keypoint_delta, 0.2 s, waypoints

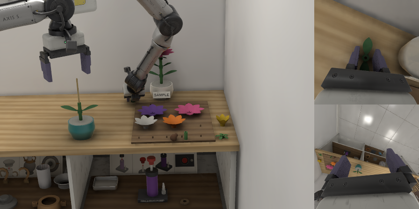R -248 434 1264, 0 100 0, -86 0 -52, 94. L -144 902 2236, -14 71 69, 98 0 20, 35. Base. Camera 927, -1 39 92, 100 3 0

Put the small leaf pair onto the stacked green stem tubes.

R500500500 L500500500468500494533500507
